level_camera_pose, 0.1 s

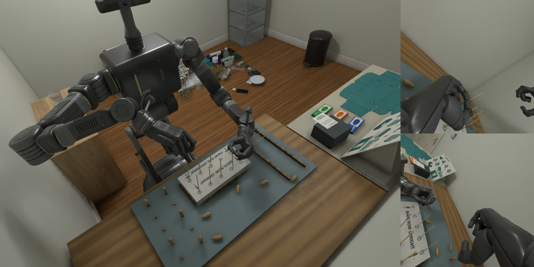R -113 580 464, 24 94 -23, 93 -29 -22, 19, tips 16 23 106, 17 70 107, 6 44 74, -10 40 66, -21 39 59. L 48 715 560, -79 -15 -59, -60 4 80, 0, tips 18 -39 106, 19 -52 107, 6 -45 64, -10 -41 58, -22 -41 52. Base. Camera 878, -7 72 69, 100 10 0
R472645366524594477593471478019t500500500i500500500m500500500r500500500l500500500 L512679390421485441440504580000t500500500i500500500m500500500r500500500l500500500 B500500500

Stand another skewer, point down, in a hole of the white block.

R472645366524594477593471478020i499500500 L511679390t500498499i500503498r500501501l501501501
